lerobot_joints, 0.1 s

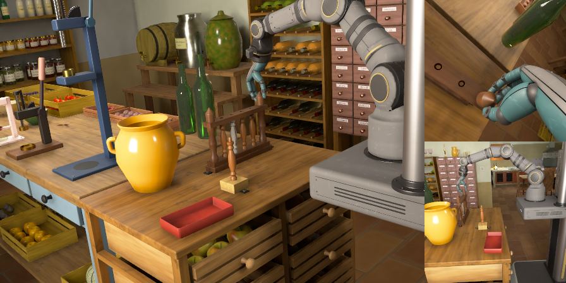R joints 24 44 19 64 -15 61 1, 580 -109 181, -39 3 -92, 91 -11 -39, 17, tips 10 25 104, 18 58 106, 3 51 106. Torso joints 558. Base. Camera -445 978 506, 73 -62 -30, -66 -74 -10
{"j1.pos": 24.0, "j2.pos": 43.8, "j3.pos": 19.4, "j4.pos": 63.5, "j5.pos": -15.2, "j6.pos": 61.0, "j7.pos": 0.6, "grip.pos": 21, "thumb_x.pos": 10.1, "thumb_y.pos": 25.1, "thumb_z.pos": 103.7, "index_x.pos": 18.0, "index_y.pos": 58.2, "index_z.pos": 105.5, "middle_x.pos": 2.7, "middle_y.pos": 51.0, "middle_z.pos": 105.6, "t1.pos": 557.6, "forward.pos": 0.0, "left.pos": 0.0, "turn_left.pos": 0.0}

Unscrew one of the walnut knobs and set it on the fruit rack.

{"j1.pos": 29.3, "j2.pos": 49.0, "j3.pos": 30.5, "j4.pos": 58.1, "j5.pos": -15.0, "j6.pos": 66.5, "j7.pos": -35.3, "grip.pos": 2, "thumb_x.pos": 16.1, "thumb_y.pos": 42.1, "thumb_z.pos": 97.7, "index_x.pos": 16.7, "index_y.pos": 43.8, "index_z.pos": 100.7, "middle_x.pos": 3.9, "middle_y.pos": 42.8, "middle_z.pos": 102.0, "t1.pos": 557.8, "forward.pos": 0.1, "left.pos": 0.0, "turn_left.pos": 0.0}
